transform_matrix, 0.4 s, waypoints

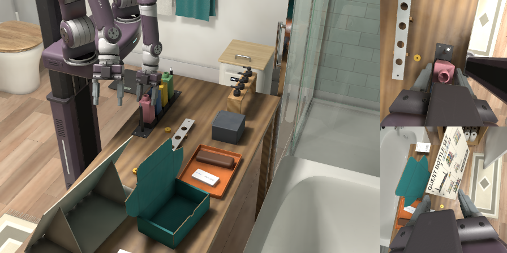R 312 -398 1191, 17 -52 -84, -95 -30 0, 69. L 255 -26 948, 0 -35 -94, -100 1 0, 57. Base. Camera 1095 -1588 2145, -30 74 -60, 93 38 0
right matrix: 0.249 -0.954 0.168 0.312 -0.798 -0.301 -0.523 -0.398 0.549 -0.004 -0.836 1.191; gripper: 0.069
left matrix: -0.013 -1.000 -0.005 0.255 -0.937 0.014 -0.349 -0.026 0.349 0.000 -0.937 0.948; gripper: 0.057
base: 0.000 0.000 0.000

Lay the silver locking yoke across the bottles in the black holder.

right matrix: 0.251 -0.953 0.169 0.312 -0.797 -0.303 -0.522 -0.398 0.549 -0.004 -0.836 1.191
left matrix: 0.008 -0.999 0.040 0.265 -0.986 -0.015 -0.164 -0.028 0.165 -0.038 -0.986 0.989; gripper: 0.060
